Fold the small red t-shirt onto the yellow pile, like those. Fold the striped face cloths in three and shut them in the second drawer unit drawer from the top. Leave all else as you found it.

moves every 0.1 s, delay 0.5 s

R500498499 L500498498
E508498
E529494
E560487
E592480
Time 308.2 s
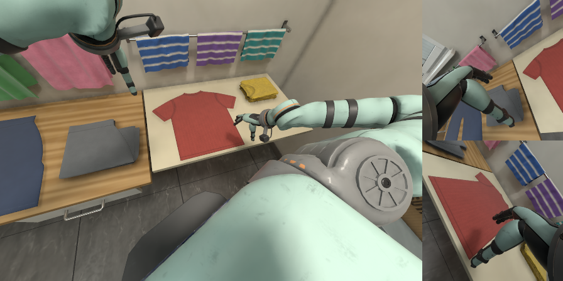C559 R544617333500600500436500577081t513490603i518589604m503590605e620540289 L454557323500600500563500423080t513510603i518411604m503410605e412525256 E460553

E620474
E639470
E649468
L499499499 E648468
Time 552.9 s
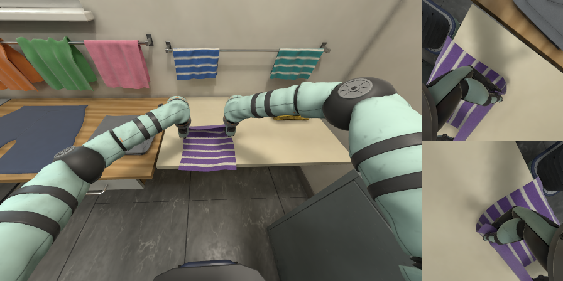C548 R522615374484552584509586449000t513534605i518543606m504541606e564536300 L473615372508552585505414552000t512469605i519459605m507460606e428571291 E497534

R500507510 L499507510
R499508509 L499508509
R500509509 L499509508
R500510507 L500510507
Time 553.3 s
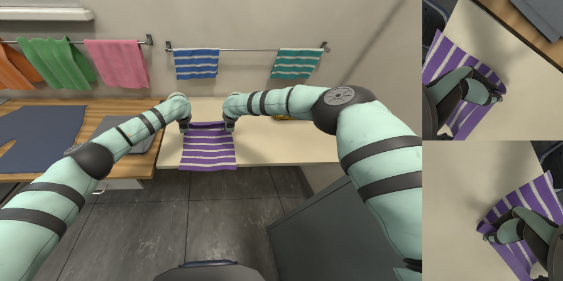C548 R521615381484551585509586450000t513534605i518543606m504541606e561541301 L473615379508550586505413550000t512469605i519459605m507460606e433570292 E497534

R500510505 L500510506
R500509503 L500508503
R500506501 L500506499
R500502499501500500500
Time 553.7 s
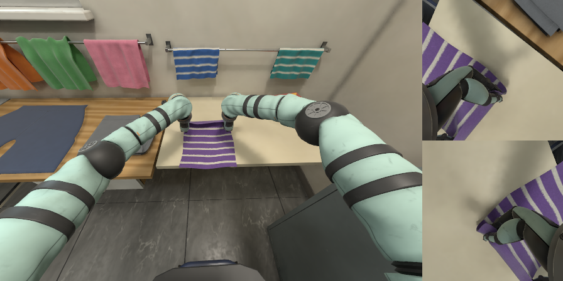C548 R521620386484551585509586450000t513534605i518543606m504541606e556550301 L473620384508550586505413550000t512469605i519459605m507460606e441569293 E497534

L499498496
hold
hold
hold
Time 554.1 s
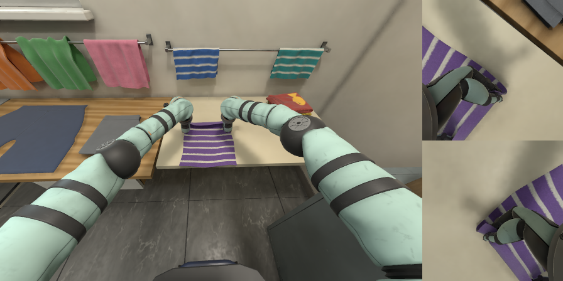C548 R521624389484550585509586450000t513534605i518543606m504541606e552557300 L473624387508550586505413550000t512469605i519459605m507460606e450568292 E497534

hold
R501497496
R501496495
hold
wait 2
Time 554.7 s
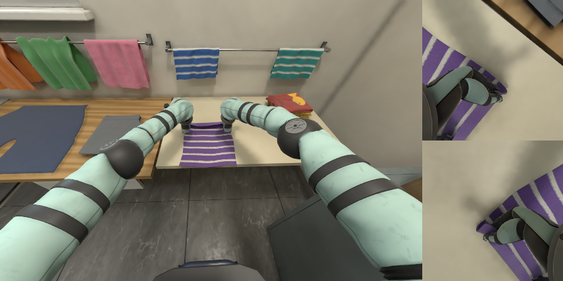C548 R521625389484550585509587451000t513534605i518543606m504541606e551557300 L473625387508550586505413550000t512469605i519459605m507460606e451568292 E497534

hold
R500497495 L499497494
R501496494 L499495492
R501494492499500500500 L499493490499500499500
R500493490 L499493488
R500493489499500499500 L499493488499501500500
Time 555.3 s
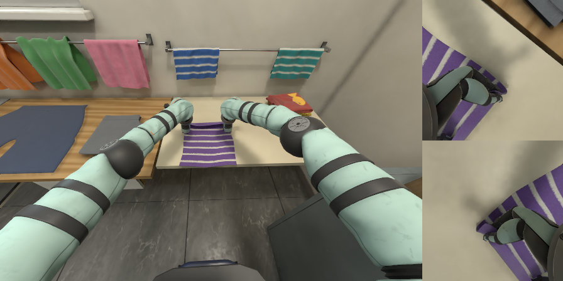C548 R521624388484550585509587451000t513534605i518543606m504541606e552556300 L473625387508550586505413550000t512469605i519459605m507460606e451568292 E497534

R501494489 L499495488498501500500
R501495489498500500500 L500495488
R500496488e502493500 L501495488499500500500
R501495488499500500500 L500496488498500500500
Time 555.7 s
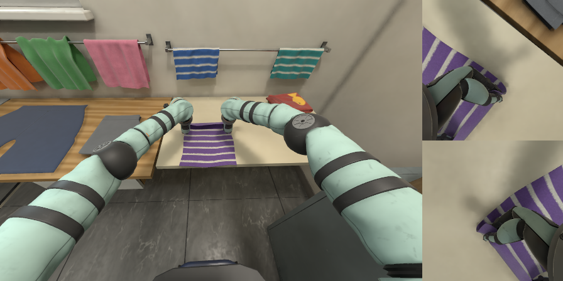C548 R521623386484551585509586450000t513534605i518543606m504541606e556553301 L473623384508551586505414550000t512469605i519459605m507460606e443570292 E497534

R501495488498499500500 L500496488
R500497488 L500496488499500500500
R501497488499500499500 L500498488499500500500
R501498488498500499500 L500499488498500500500
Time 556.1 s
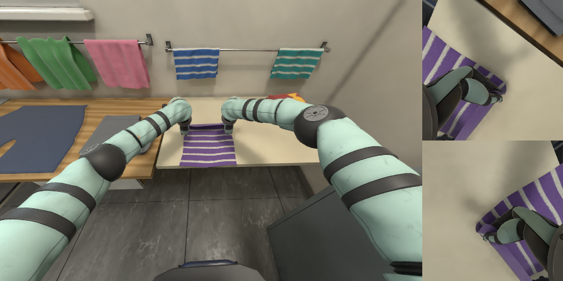C548 R521622382485552584509585448000t513534605i518543606m504541606e559547301 L473622380508552585505415552000t512469605i519459605m507460606e437572292 E497534

R501499488 L500499489
R501500489499500500500 L501499489499500500500
R501501489 L501500489499500500500
R501501488499500500500 L500501489498500500500
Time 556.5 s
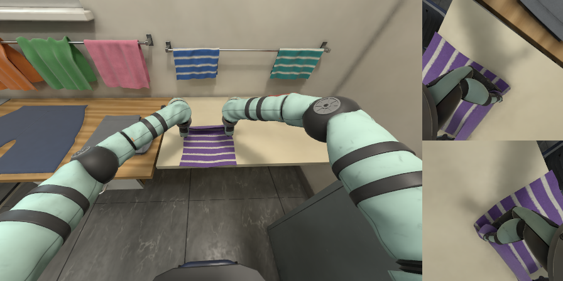C548 R522621378484554583510584447000t513534605i518543606m504541606e561543301 L473621375508554584505416553000t512469605i519459605m507460606e432573291 E497534

R500501488498500500500 L500501489
R500501489 L501501489499500500500
R501501489499500499500 L500502489499500500500
R501502489e497498500 L500503489
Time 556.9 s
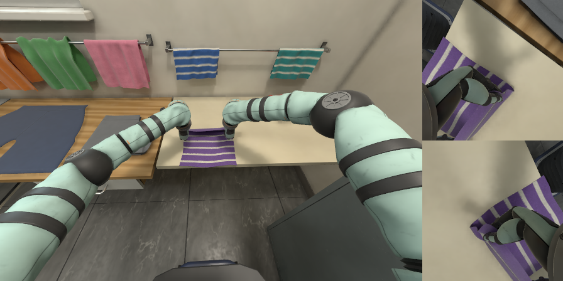C548 R522622373484555582510583446000t513534605i518543606m504541606e564541301 L473622371508555583505417555000t512469605i519459605m507460606e429575290 E497534

R500502489499500500500 L500502489499500500500
R500502489498500500500 L500502489
R501503490 L501503490499500500500
R501502492 L501502492
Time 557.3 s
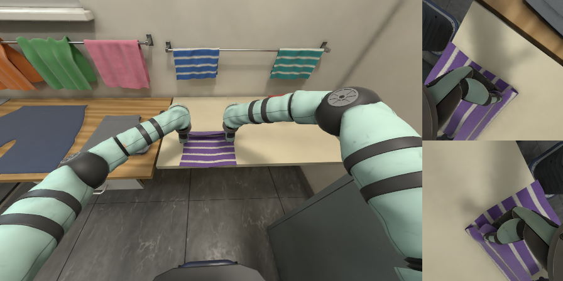C548 R522623369484557581511582444000t513534605i518543606m504541606e565539300 L474623366508557582505418557000t512469605i519459605m507460606e426576289 E497534

R501501494 L500500494499500500500
hold
L500499498
hold
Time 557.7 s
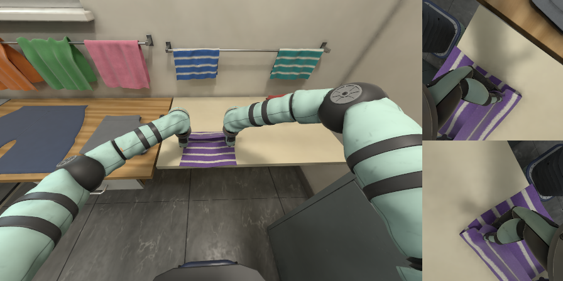C548 R522625365485558580511581443000t513534605i518543606m504541606e565538300 L474625362508558581505418558000t512469605i519459605m507460606e424578288 E497534

R500498498
hold
hold
R500499498
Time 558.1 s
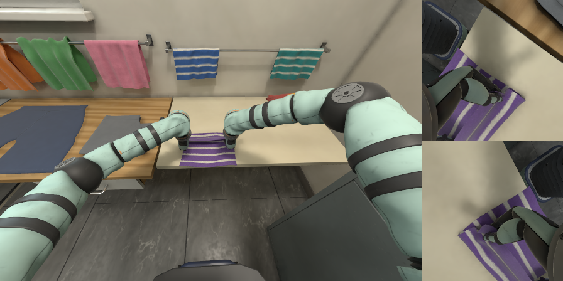C548 R522626363485559580511581442000t513534605i518543606m504541606e565537300 L474626360508559580505419559000t512469605i519459605m507460606e423578287 E497534

R500500498499501500500 L500499498
R500500497 L500500498499500501500
R500500496499500499500 L501501497498500501500
R500501496498500499500 L501501497
R500501497 L500500497499500500500
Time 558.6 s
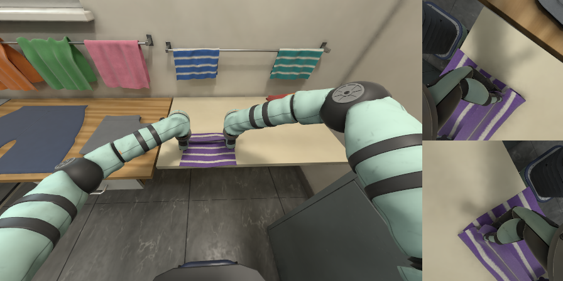C548 R522626363485559580511581442000t513534605i518543606m504541606e565537300 L474626360508559580505419559000t512469605i519459605m507460606e424578287 E497534

R500500497499500500500 L500500498
R500500497 L500500498499500500500
hold
hold
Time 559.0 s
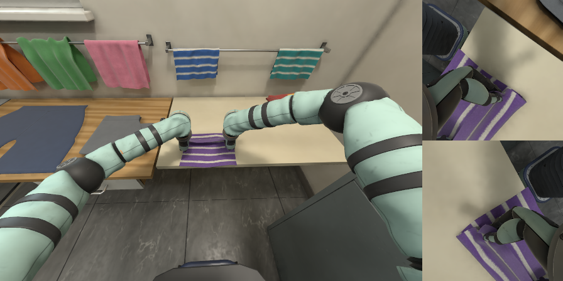C548 R522627362486561578511579440000t513534605i518543606m504541606e565538300 L474627360508560579506420560000t512469605i519459605m507460606e424578287 E497534

hold
hold
hold
R500499500
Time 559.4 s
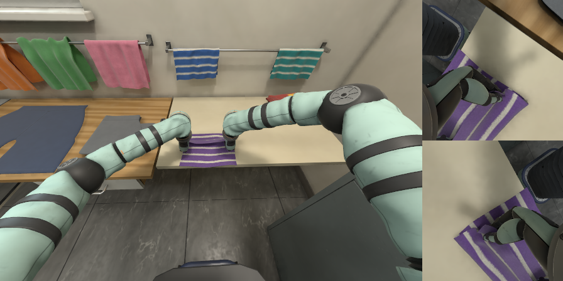C548 R522628361486562578511579440000t513534605i518543606m504541606e565538300 L474628359508562578506421561000t512469605i519459605m507460606e424578287 E497534

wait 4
R500499499
R500500499
L500499499
R501499499
R501500499
R500500498
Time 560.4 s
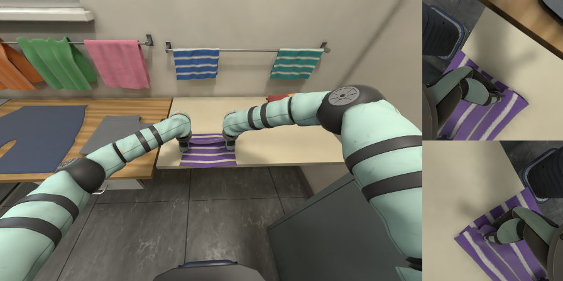C548 R522628362486562578511579440000t513534605i518543606m504541606e565539300 L474628359508562578506421561000t512469605i519459605m507460606e424578287 E497534

hold
R500499499
hold
hold
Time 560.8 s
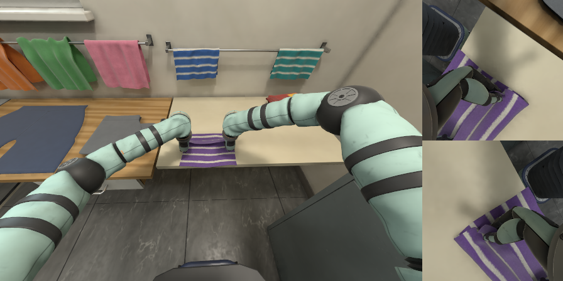C548 R522629362486562578511579439000t513534605i518543606m504541606e565539300 L474628359508562578506421561000t512469605i519459605m507460606e425578287 E497534

hold
L500500499
R500500499 L500501499
R500501499 L500501498
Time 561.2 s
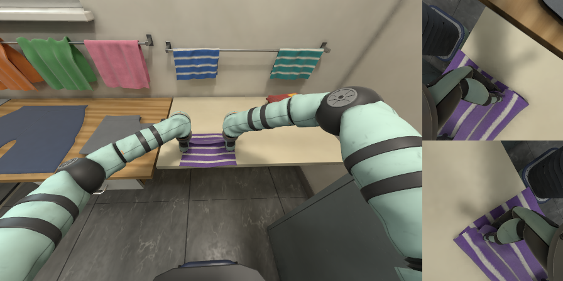C548 R522629362486562578511579439000t513534605i518543606m504541606e565540301 L474628359508562578506421561000t512469605i519459605m507460606e425578287 E497534

R500501498 L500501498
hold
R500501499
L500499499
R500500499
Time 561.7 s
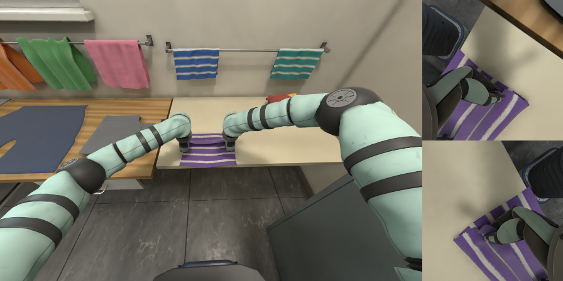C548 R522630362486562578511579440000t513534605i518543606m504541606e565540301 L474629359508561579506421561000t512469605i519459605m507460606e425579287 E497534

L500500500
hold
hold
hold
L500499499
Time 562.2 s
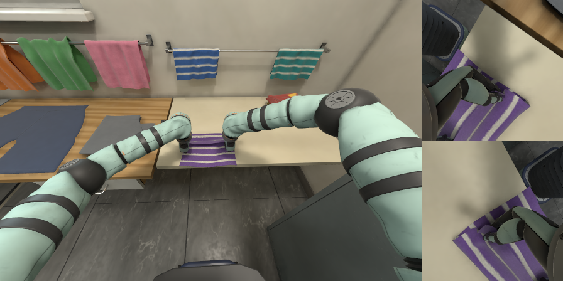C548 R522630362486562578511579440000t513534605i518543606m504540606e565540301 L474629359508561579506421561000t512469605i519459605m507460606e425579288 E497534

L500500499
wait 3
R500500497 L500499498
R500500496 L500499496
R500500494 L500500494
R501500493 L500499493
R501500492 L500499493
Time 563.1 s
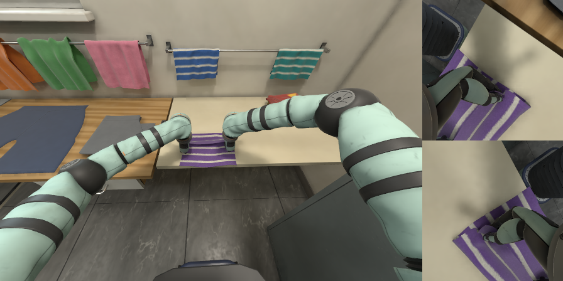C548 R522630362486562578511579440000t513534605i518543606m504540606e565540301 L474630360508561578506421561000t512469605i518459605m506461605e425579288 E497534

R501500492 L500499493
R501500493 L500499493
R501500493 L501499493
R501500494 L501499494
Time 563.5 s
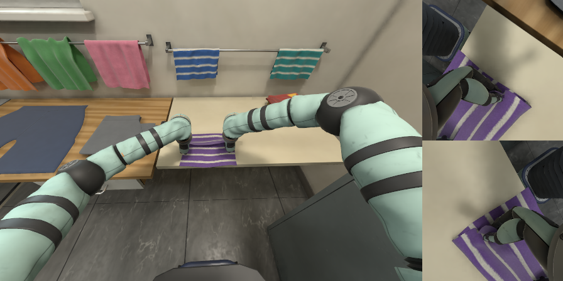C548 R522630360486561578511579440000t513534605i518543606m504540606e565539301 L474630358508561579506421561000t512469606i518459605m506461605e424580287 E497534

R500500495 L500499496
R500500496 L500499497
hold
hold
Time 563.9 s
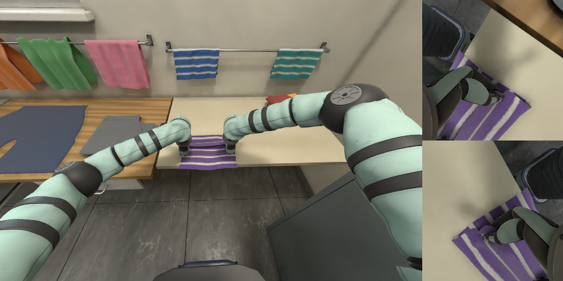C548 R522630358486561578511579440000t513534605i518543606m504540606e566538300 L474630355508561579506421561000t512469606i518459605m506461605e422580286 E497534

hold
hold
R501497498t501520492i498487495m500495497 L500497499t502479491i498512494m498505496
R501495497t500508496i499497498m500503499 L500495498t501490496i499502498m497497499
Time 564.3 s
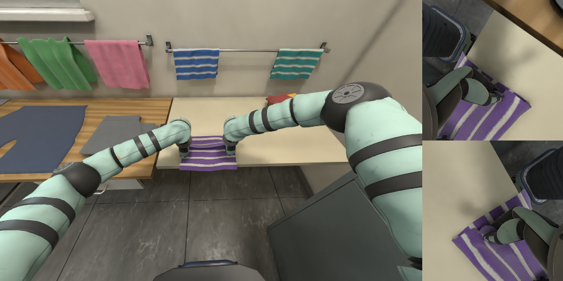C548 R522630357486561578511579440000t513534605i518543606m504540606e566537300 L474630354508561579506421561000t512469606i518459605m506461605e422580286 E497534

R500493497t500495499i500508500m500511501 L500493498t501503499i500489501m497487501
R500493498t500490500i501513501m500515501 L500492498t501507499i501486501m499485501
R500493497t500488500i501513500m500514500 L500492497t501510500i500487500m499486500
R500494496t500492500i500507499m500508499 L500494496t500506500i500494499m499489499
R501496497t500497500i500501499m500506499 L500496497
R501497497 L501497497m500494500
Lm500496501
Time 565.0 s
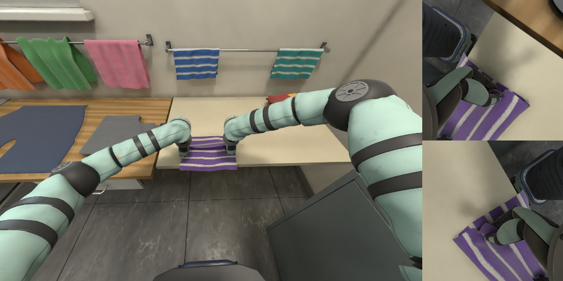C548 R522628356486561578511579440002t513532604i517547606m504547606e566535300 L474628354508562578506421561003t512469604i518453605m504454605e421579286 E497534

L500499498
Rm500500501
Lm500499501
R500499499 Lm500499502
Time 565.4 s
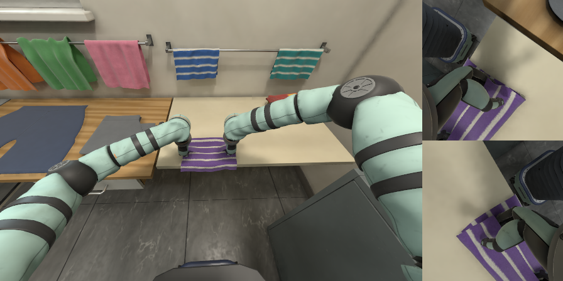C548 R523626355486561578511579440021t513523605i518556605m504556604e567534300 L474626353508561579506421561020t512477604i518444605m503443604e420579286 E497534

Rm500499501
Lm500499501
Rm500499500 Lm501500501
R500499496 L500498497
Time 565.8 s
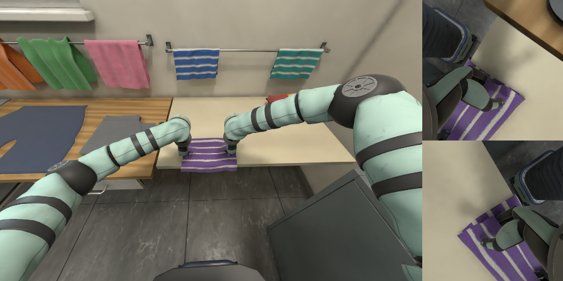C548 R523626355486562578511579440021t513523605i518555605m504557605e567534300 L474626352508562578506421561021t512477604i518444605m503442604e420579286 E497534

R501498492 L500498493
R502497487 L500497487m500501500
R502496482e501491498 L500496482
R502496479e502492498 L500496480
R502496478e509497498 L499496479501500500500m500501499
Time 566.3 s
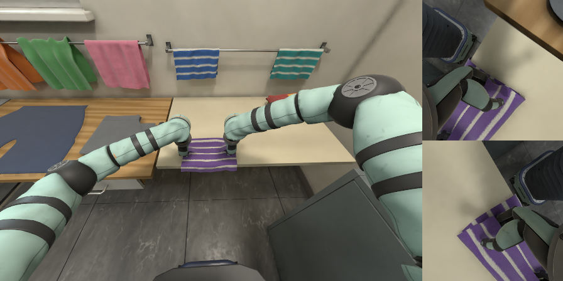C548 R522626354486562578511579439020t513523605i518555605m504556606e567534300 L474626352508562578506421561020t512477604i518444605m504443606e420579286 E497534

R502495479501500500500e509497498 L500495479
R502495479 L501494480501500500500
R502494480501500501500 L501494480501500500500
R502494480502500501500 L500494480502500500500
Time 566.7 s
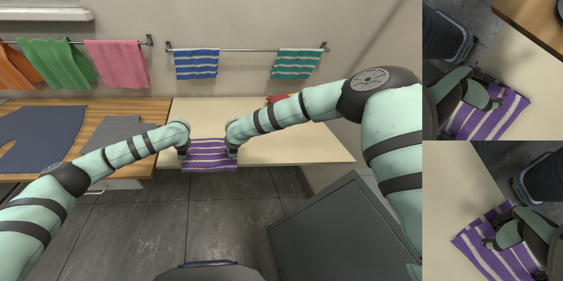C548 R523626347486561578511579440020t513523605i518555605m504556605e568529299 L474625345508561579506421561020t512477604i518444605m504444606e416579284 E497534

R501494479502500500500 L500494480
R501495479 L500496479501500500500
R501498479501500500500 L501498479501500500500
R501500479502500500500 L502499480502500500500
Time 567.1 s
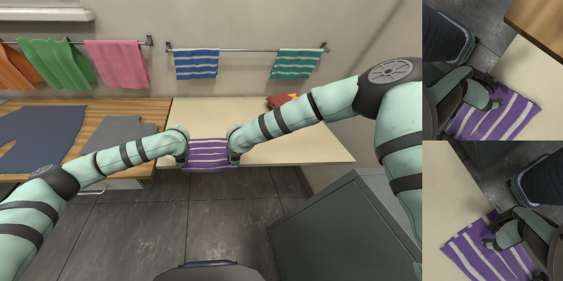C548 R524624339485560579511580441020t513523605i518555605m504556605e572526297 L474623336508560580506420559019t512477604i518444605m504445605e411579282 E497534

R501502479502500501500 L501502480502500500500
R502505480502500501500 L501505480502500500500
R501506483 L501505483
R501505487501500500500 L501504487
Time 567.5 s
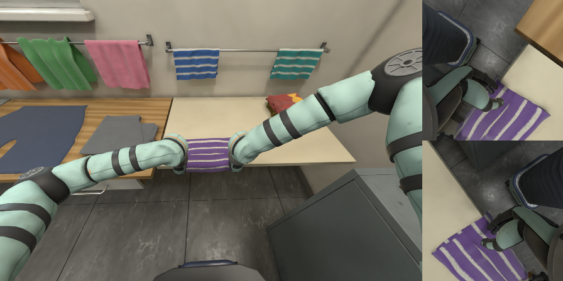C548 R525622330485558580511582443020t513523605i518555605m504556605e573523296 L474622328508557582506418557019t512477604i518444605m504445605e408579281 E497534

R500502492 L501503492500500500500
R500500496
hold
L500498499
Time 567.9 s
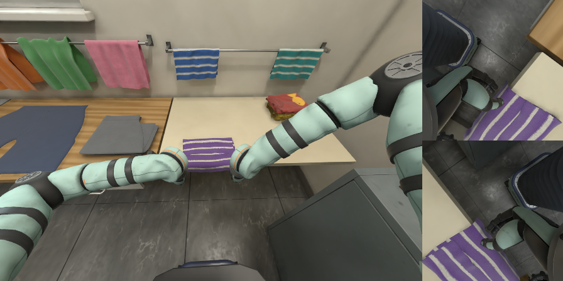C548 R525624322485555582510583446020t513523605i518555605m504556605e574525297 L475624320508555583506416554019t512477604i518444605m504445605e406581279 E497534

hold
hold
R501501497503500500500t500497500i500503500m500503500 L501501498503500499500t500504500i500496500m500495500
R502503495506500501500t500492500i500509500m500508500 L502503496506499499500t500510500i500490500m500490500
R502505494509500502500t500487500i500514500m500513500 L502505494509499499500t500515500i500486500m500485500
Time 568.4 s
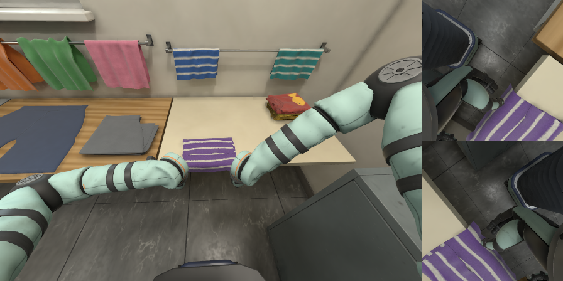C548 R525625320485555582510584446020t513523605i518555605m504556605e574527297 L475625318508555583506416554019t512477604i518444605m504445605e406581278 E497534

R502506494511500502500t500487500i500513500m500513500 L503506494512500499500t500513500i500488500m500488500e500518488
R502507494512500502500 L503507495513500499500
R502507495513500502500i500504500 L502507495513500499500
R501508497513500502500 L501508496513500498500
R500508498513500502500 L501508498513500498500
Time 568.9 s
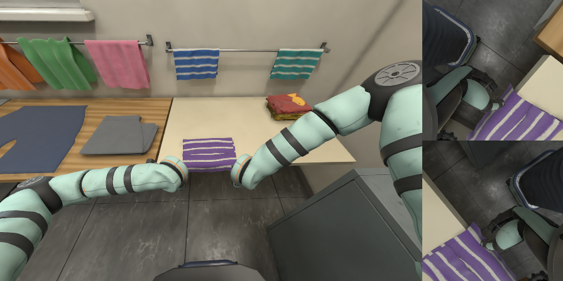C548 R526626319484549585509587451030t513518605i518561605m504561606e575531298 L475626317508549587504413549032t512483604i518438605m504438605e405585276 E497534

R500509499513500503500 L500509499513500499500
R500510501513500503500 L500510501513500499500
R501510502513500502500 L500509502513500499500
R500508502512500502500 L500508502512500499500
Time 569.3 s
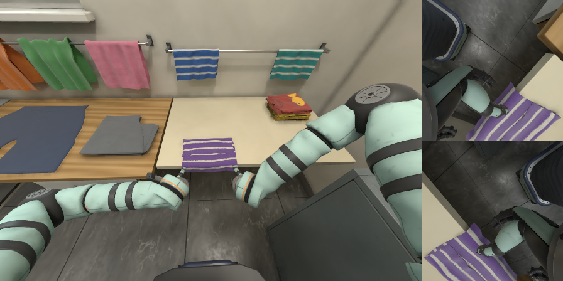C548 R526630318483532593506595468051t513508605i518571605m503572605e576541299 L476630316509532594503405532052t512493604i518429605m504429605e405592271 E497534

R500505504509500502500 L500505505510500499500
R500502507506499501500 L499502507507500499500
R500500509504499501500 L499500509
R500499510 L499499510
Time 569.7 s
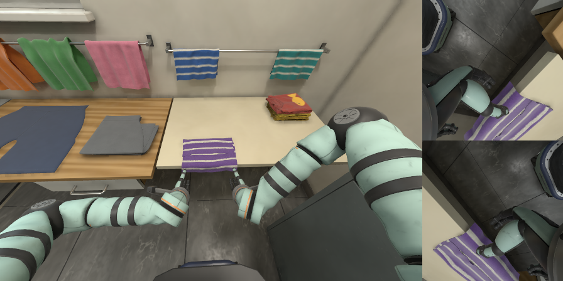C548 R526634319483513598503599487052t513507605i518572605m503572605e576554300 L477634316509513599501401513052t512494604i518428605m504428605e405597267 E497534

R500499511e495493502 L500498511
R499499511 L500498512
R499498511 L500499511
R500498510 L500499510
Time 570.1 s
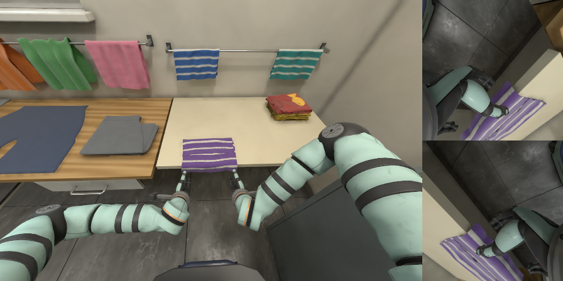C548 R526636322482500598500600500052t513507605i518572605m503572605e576559299 L476636319509500600499400500052t512494604i518428605m504428605e405598266 E497534

R501496505 L500495504
R500493498 L500492498
R500490494499500499500 L500490494499500501500
R500489493498500499500 L500490492498500501500
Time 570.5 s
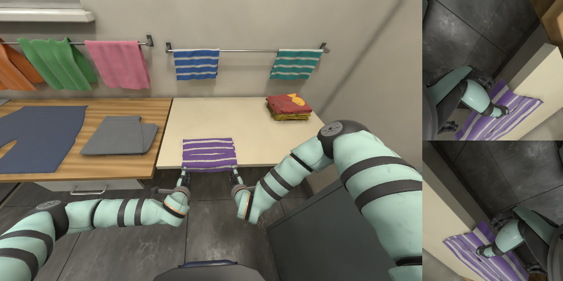C548 R526636327481499598500600501052t513507605i518572605m503572605e574557300 L476636325509499600499400500052t512494604i518428605m504428605e406596269 E497534

R500490493498500500500 L500491494498500500500
R500493495498501500500 L500493496498500500500
R500496498
hold
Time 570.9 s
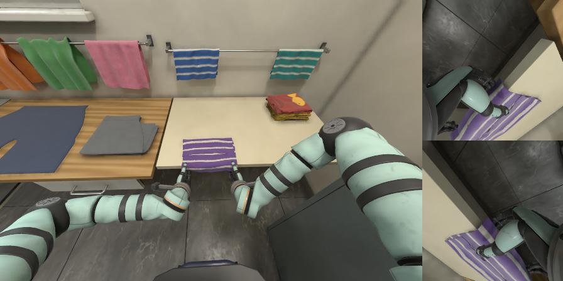C548 R526634328482500598500600500052t513507605i518572605m503572605e575554300 L476634326509500600499400500052t512494604i518428605m504428605e406595269 E497534

L500498499
hold
hold
hold
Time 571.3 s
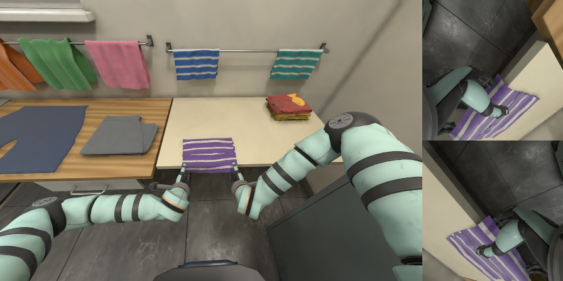C548 R526631326482503598501600497052t513507605i518572605m503572605e575552300 L476631324509503600500400503052t512494604i518428605m504428605e405594269 E497534

L501500498t500501500i500498500m500498500
L501502497501500500500t500505500i500494500m500494500
L500505496502500500500
L500507496502500500500
L500507498502501500500
L500507500
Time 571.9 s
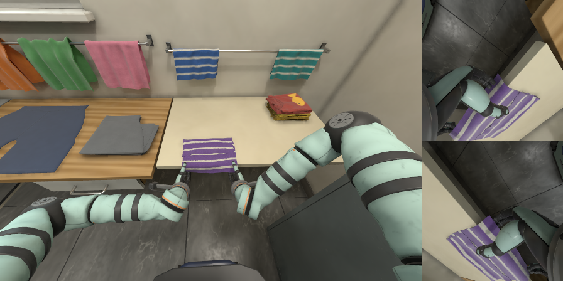C548 R526631326482503598501600497052t513507605i518572605m503572605e575552300 L476631324509503600500400503052t512494604i518428605m504428605e405595269 E497534

L500506503501500500500
L500504505
L500501507
L500499508
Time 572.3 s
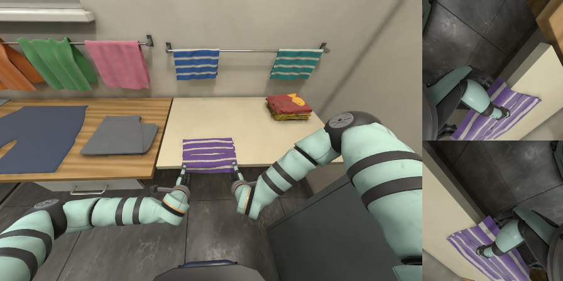C548 R526631326482503598501600497052t513507605i518572605m503572605e575552300 L476634323509501600500400501062t512498604i518423605m504423605e405596268 E497534

L500498508
L500498508
L500496506
L500494504
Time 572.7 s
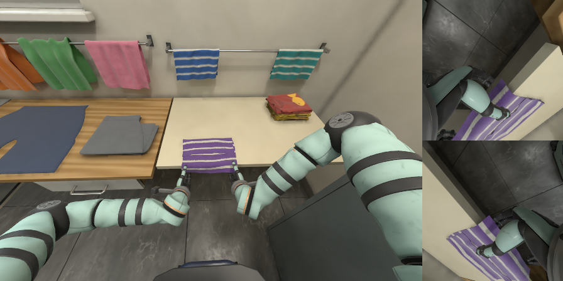C548 R526631326482503598501600497052t513507605i518572605m503572605e575552300 L476637325510499600500400499063t512498604i518423605m504423605e406596268 E497534

L500492502
L500490499
L500491496
L500493493
